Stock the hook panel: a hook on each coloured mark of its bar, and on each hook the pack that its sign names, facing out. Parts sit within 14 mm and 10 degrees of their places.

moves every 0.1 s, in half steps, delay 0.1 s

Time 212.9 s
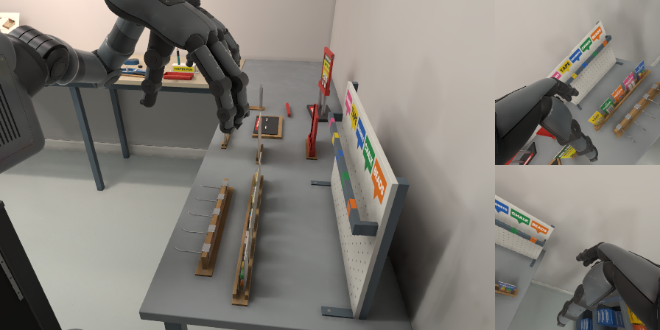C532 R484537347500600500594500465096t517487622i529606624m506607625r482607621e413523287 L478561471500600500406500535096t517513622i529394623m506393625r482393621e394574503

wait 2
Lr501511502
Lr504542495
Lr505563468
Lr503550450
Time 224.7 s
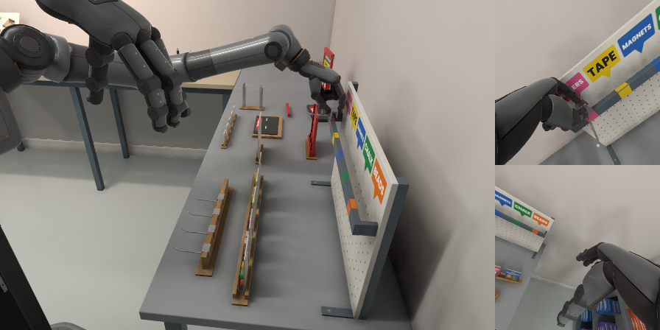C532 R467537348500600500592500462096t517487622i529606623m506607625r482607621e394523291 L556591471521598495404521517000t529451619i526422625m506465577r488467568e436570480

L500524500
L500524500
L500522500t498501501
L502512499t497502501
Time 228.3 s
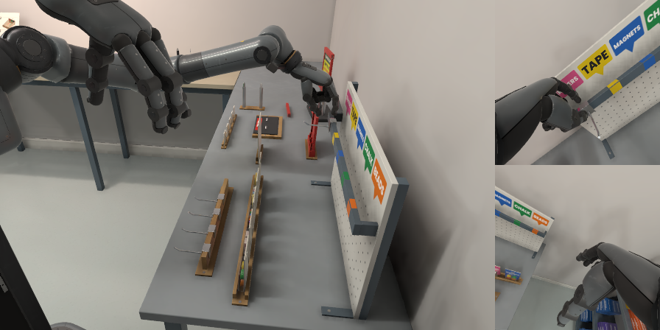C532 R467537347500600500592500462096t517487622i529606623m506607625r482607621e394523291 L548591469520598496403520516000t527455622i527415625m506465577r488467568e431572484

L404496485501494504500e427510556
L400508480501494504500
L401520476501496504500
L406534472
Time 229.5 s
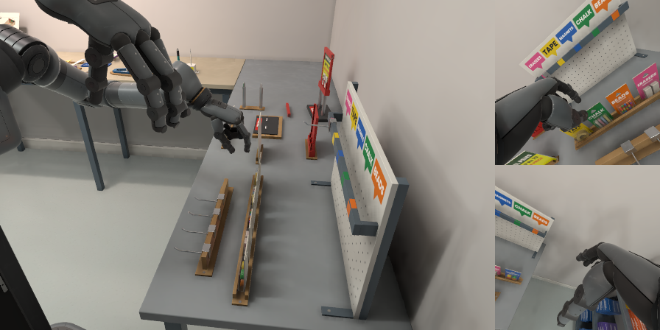C532 R467537348500600500592500462096t517487622i529606623m506607625r482607621e394523291 L490612451518598498402518512000t527455622i527415625m506465577r488467568e383589499

L454576485
L465582490
L478582496e466516483
L487568500e479512486
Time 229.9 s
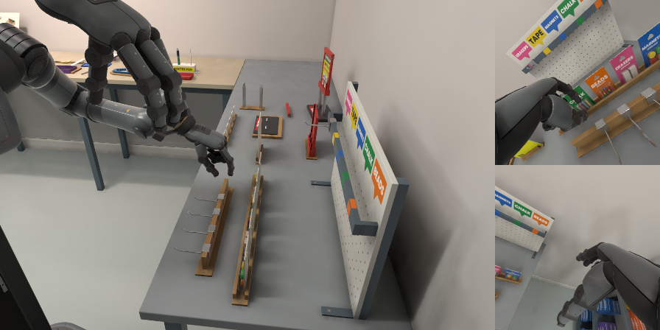C532 R467537348500600500592500462096t517487622i529606623m506607625r482607621e394523291 L480629448517598498402517512000t527455622i527415625m506465577r488467568e370594495

L494550502e486510488
L496530501500498500500e493508492
Le497504497
hold
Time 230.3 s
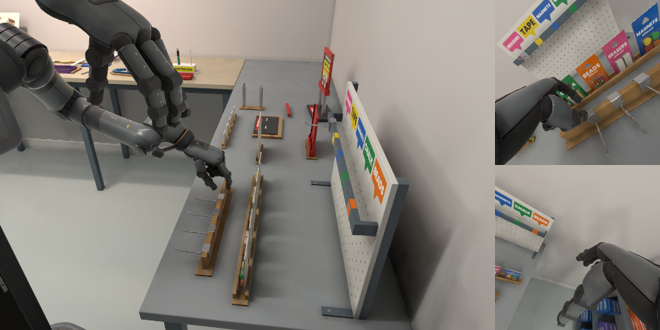C532 R467537348500600500592500462096t517487622i529606623m506607625r482607621e394523291 L479639448517598498402517511000t527455622i527415625m506465577r488467568e366597493

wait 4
L500500500
hold
hold
L500508500
L500518500
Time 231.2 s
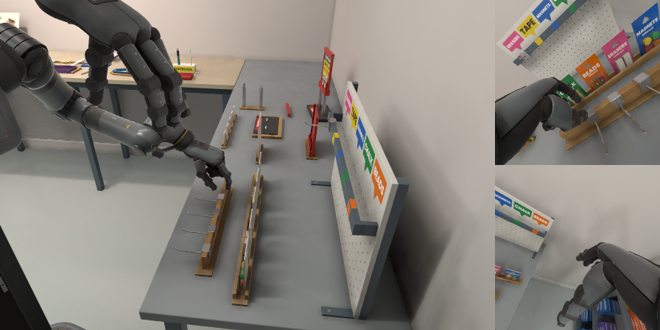C532 R467537348500600500592500462096t517487622i529606623m506607625r482607621e394523291 L479639448517598498402517511000t527455622i527415625m506465577r488467568e366597492

L499528498
L500536500
L500532500
L500522500
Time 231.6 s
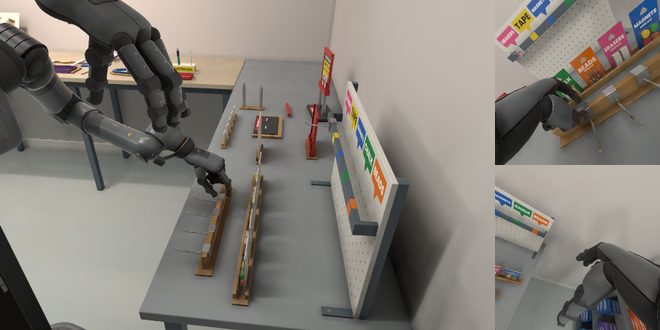C532 R467537348500600500592500462096t517487622i529606623m506607625r482607621e394523291 L479646448517598498402517511000t527455622i527415625m506465577r488467568e365599490

L500510500
hold
hold
Lt501496498i499506500
Li500505500
